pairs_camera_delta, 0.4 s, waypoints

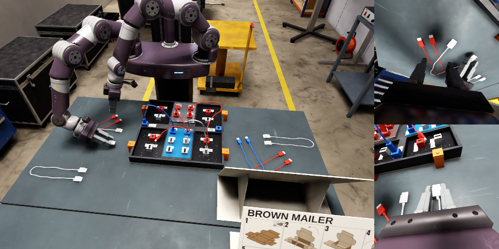R -361 77 1082, 81 48 35, -10 69 -71, 23. L -359 -84 1121, -29 73 62, 25 68 -69, 49. Base. Camera 837, 0 -72 -69

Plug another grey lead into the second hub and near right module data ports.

R: position x=-3 y=+54 z=-71 rotation rx=-1.6 ry=+1.1 rz=+1.4 grip=-23 | L: position x=+4 y=+92 z=+30 rotation rx=-1.6 ry=-2.8 rz=+1.4 | base forward=+0 left=+0 turn_left=+0.0
